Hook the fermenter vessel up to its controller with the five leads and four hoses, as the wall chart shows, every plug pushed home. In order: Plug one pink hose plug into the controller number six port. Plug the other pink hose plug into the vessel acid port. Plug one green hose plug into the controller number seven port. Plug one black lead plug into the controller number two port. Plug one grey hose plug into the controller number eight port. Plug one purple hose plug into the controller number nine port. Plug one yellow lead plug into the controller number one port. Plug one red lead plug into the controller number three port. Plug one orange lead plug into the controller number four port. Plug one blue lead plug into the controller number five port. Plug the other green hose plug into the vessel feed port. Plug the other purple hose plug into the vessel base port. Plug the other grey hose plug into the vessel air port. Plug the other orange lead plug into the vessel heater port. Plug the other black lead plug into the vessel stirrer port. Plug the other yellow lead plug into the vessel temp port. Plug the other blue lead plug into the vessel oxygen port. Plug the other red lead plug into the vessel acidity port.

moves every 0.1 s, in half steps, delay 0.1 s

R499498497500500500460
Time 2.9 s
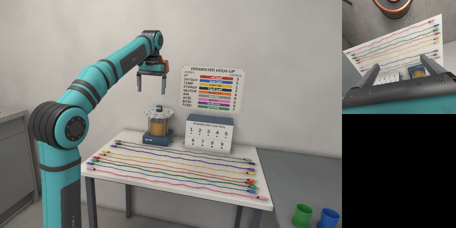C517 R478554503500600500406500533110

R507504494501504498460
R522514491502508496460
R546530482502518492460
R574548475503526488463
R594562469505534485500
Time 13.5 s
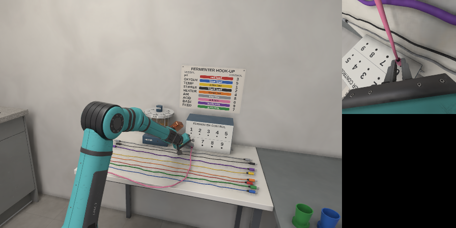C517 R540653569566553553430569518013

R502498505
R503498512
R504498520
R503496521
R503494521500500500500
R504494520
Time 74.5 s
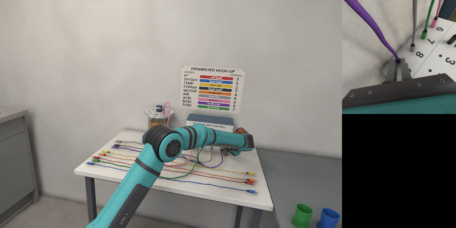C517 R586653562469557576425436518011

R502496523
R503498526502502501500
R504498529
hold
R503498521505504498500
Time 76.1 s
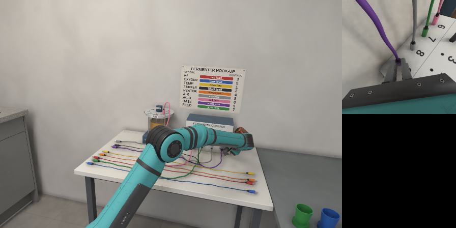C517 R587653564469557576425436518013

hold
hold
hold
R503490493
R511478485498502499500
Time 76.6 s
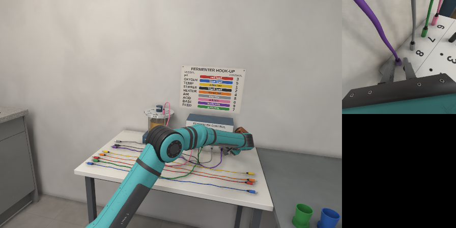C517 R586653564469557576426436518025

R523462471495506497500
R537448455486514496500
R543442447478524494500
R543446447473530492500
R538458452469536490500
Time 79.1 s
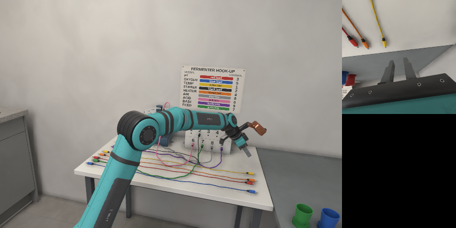C517 R612639518563578500503497600025

R511550450490532473500
R507562461494524480500
R503560475497516488500
R501542485499508493500
hold
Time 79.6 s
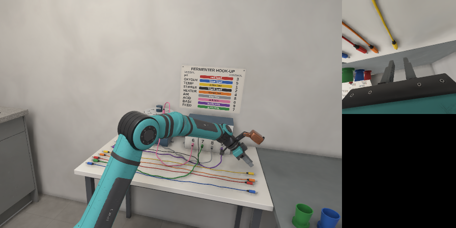C517 R615649510572568484521500598025

R497508496
hold
hold
hold
R498510499
R498524499
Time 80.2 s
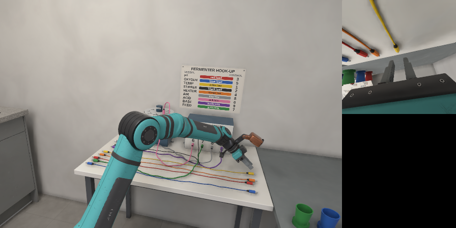C517 R614651509573567484522500598025

R499538497
R499544497
R499540497
R498532499
R498518499
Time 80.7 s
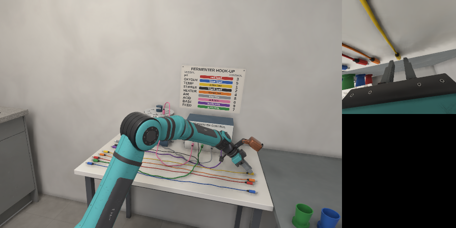C517 R615659509573567484522500598025

hold
hold
hold
R498496499500500500475
hold
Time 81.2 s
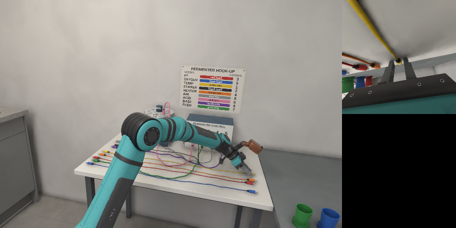C517 R615661509573567484522500598025

hold
hold
R498494499
R497478501
R495456502498498499500
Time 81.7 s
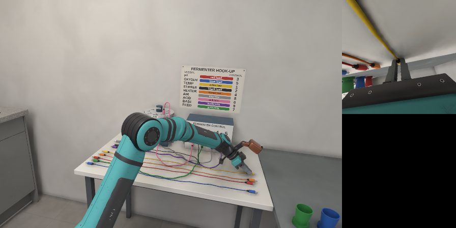C517 R615661509572567484522500598010

R492420507496490503500
R487394514495482506500
R481390522492470507500
R476400528491460509500
R471420533489454508500
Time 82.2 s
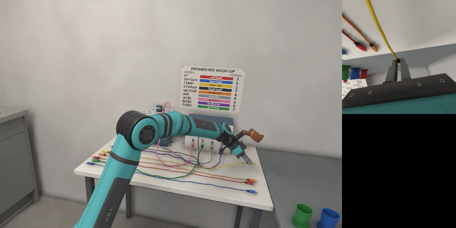C517 R613645512572569489511504599010

R468436536489452508500
R465450537490452506500
R461458537490450506500
R456464537493450506500
R449466538494450504500
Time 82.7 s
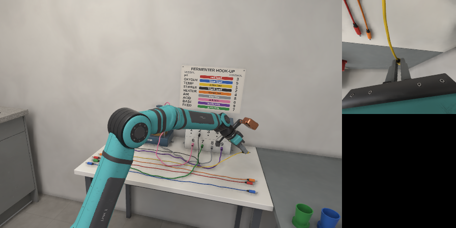C517 R606634519568573507477512597010

R444466540495448502500
R436468541496448500500
R428468544496448498500
R421470545498448499500
R412472547498448499500
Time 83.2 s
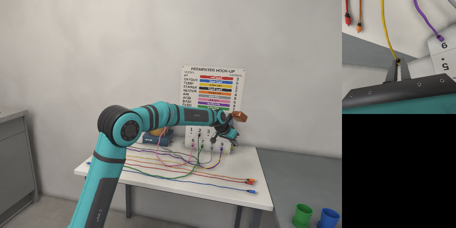C517 R595628528561574528445515582010

R403474547501450498500
R392478551501450498500
R382482553504450497500
R371488556505448498500
R362496558509450500500
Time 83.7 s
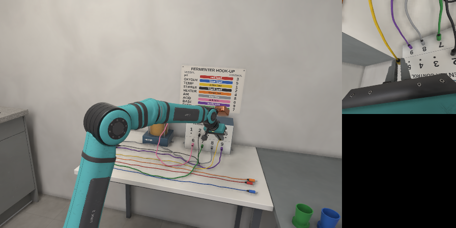C517 R574624538550573547420517558010

R358508561510454502500
R356520565514458504500
R364532573513464506500
R374538580514468509500
R399540592512476508500
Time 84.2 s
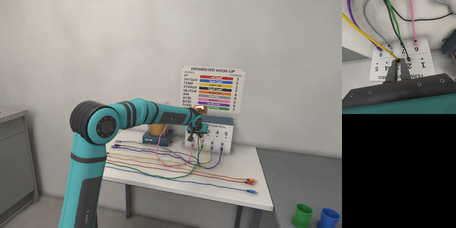C517 R547627551532569565406513533010

R427538598509482509500
R456528588
R481518568
R492506540
hold
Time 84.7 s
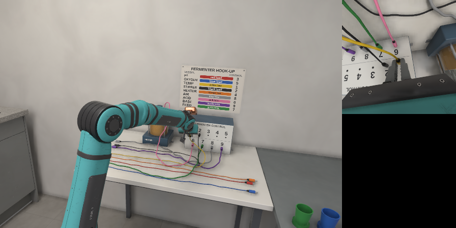C517 R536634569522567571403507524010

hold
hold
hold
hold
hold
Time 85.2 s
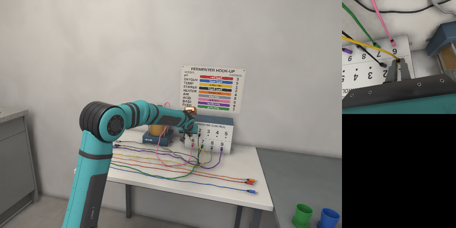C517 R536634570522567571403507524010

hold
hold
R499498506
R502500514
R502500519
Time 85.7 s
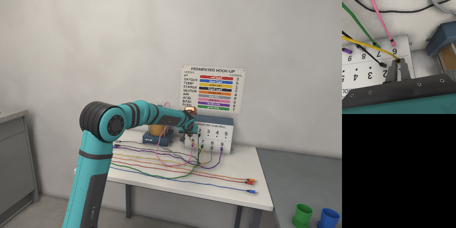C517 R536634571522567571403507524010

R503500521
R503496521
R503496521
R503498521
R503498521
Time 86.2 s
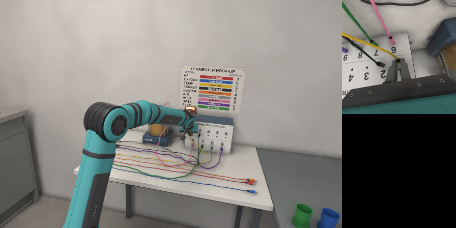C517 R537634575522567571403507524010

R504498524503500499500
R505498527
R504498524
hold
hold
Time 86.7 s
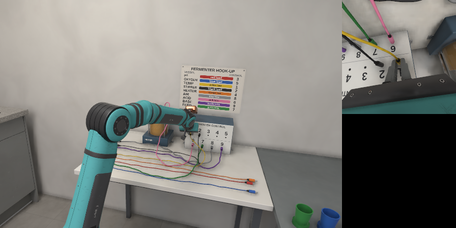C517 R537634576522568570403507523011

hold
R501498507
R497496496
R498496495504500497500
R498496495503500499500
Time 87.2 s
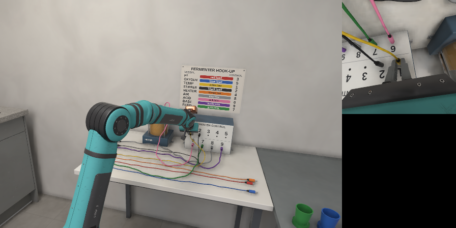C517 R537634576522568570403507524011

R497496496
hold
hold
hold
R497496496500500500514
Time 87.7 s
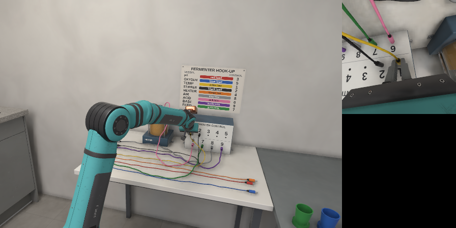C517 R537634576522567571403507524011

hold
hold
hold
R496494498
R495480491
R496464480500502500500
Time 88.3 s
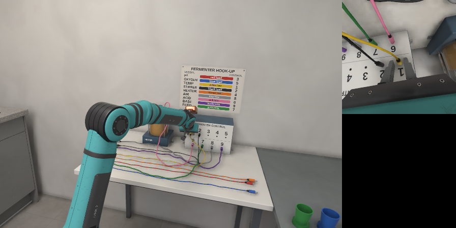C517 R537634576522567571403507524025

R507444457499512502500
R523434433497522505500
R542442416495534506500
R560460407494542508500
R570480405494546508500
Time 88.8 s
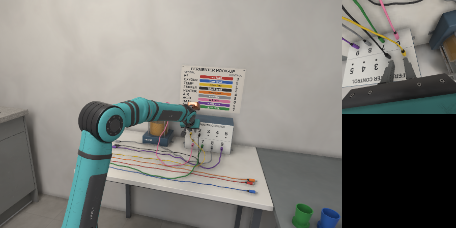C517 R540625567527568568406505533025

R576494405495548506500
R579502403496550505500
R579508403496550505500
R582514402496550505500
R582516402494550504500
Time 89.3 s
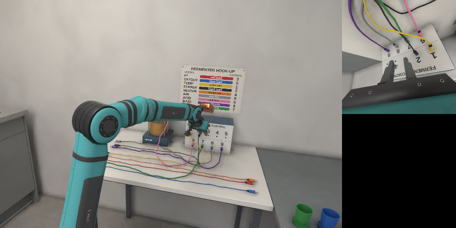C517 R555623548543572554421502561025

R581518403495550502500
R579518403496550500500
R577520404496550498500
R577522404496550498500
R576524405498550499500
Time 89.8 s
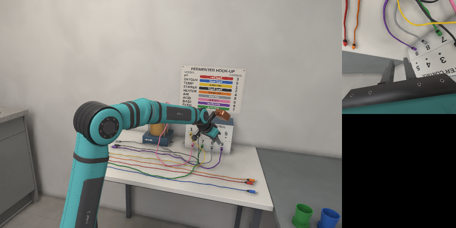C517 R572627529557575535446502584025

R575524407499550497500
R572524408500552496500
R569524411499550493500
R569526411499550493500
R568528413500550491500
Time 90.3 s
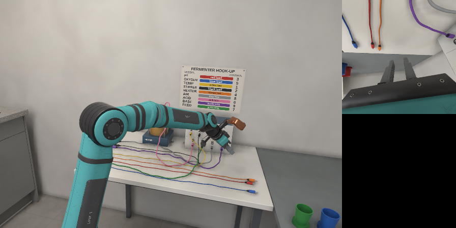C517 R587632510566574513479502598025

R568534413501550489500
R564544415501548489500
R558560424501544489500
R549572435502536490500
R533572454502526492500
